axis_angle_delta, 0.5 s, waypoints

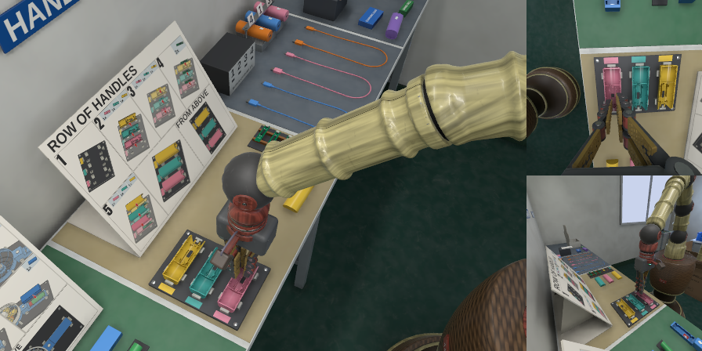R 644 5 58, 5 -1 -100, 97 -25 6, 8. Camera 536 403 864, 11 -61 -79, -98 -21 2

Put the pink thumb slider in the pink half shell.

position: 0.2 1.1 -1.0; rotation: 0.07 1.00 0.00 3.1; gripper: 0.7
